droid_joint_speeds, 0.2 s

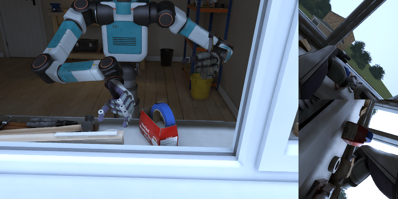R joints 57 22 -69 103 -3 -61 -10, 634 25 56, 82 -34 -45, 38 92 0, 43, tips 15 5 122, 15 90 122, 6 36 86, -9 31 79, -18 32 70. L joints -15 59 16 126 75 -11 77, 500 269 202, 45 -89 0, -89 -45 0, 55, tips 15 -13 122, 24 -83 123, 6 -82 123, -9 -31 78, -19 -32 70. Torso joints 312. Camera 1270 138 419, -91 -1 -41, -2 100 2

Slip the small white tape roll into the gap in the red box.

[-0.06, -0.03, -0.01, -0.06, -0.10, 0.01, 0.06, 0.54, 0.000, 0.000, 0.000, 0.000, 0.000, 0.000, 0.000, 0.000, 0.000, 0.000, 0.000, 0.000, 0.000, 0.000, 0.000, 0.00, 0.01, 0.00, 0.00, 0.01, 0.01, 0.00, 0.41, 0.000, 0.000, 0.000, 0.000, 0.000, 0.000, 0.000, 0.000, 0.000, 0.000, 0.000, 0.000, 0.000, 0.000, 0.000, 0.000]
